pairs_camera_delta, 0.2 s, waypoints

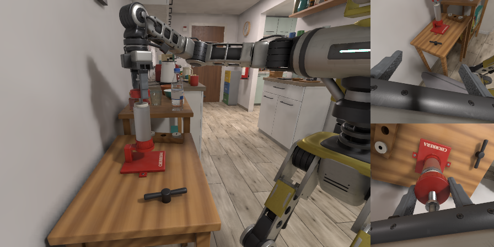R -141 -95 541, 0 94 33, 56 27 -78, 59. L 257 -38 60, -65 22 73, 76 21 61, 110. Base. Camera 1100, 0 -94 -33

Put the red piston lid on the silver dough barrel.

R: position x=+0 y=+5 z=+2 grip=-10 | L: position x=+0 y=+0 z=+0 | base forward=+0 left=+0 turn_left=+0.0
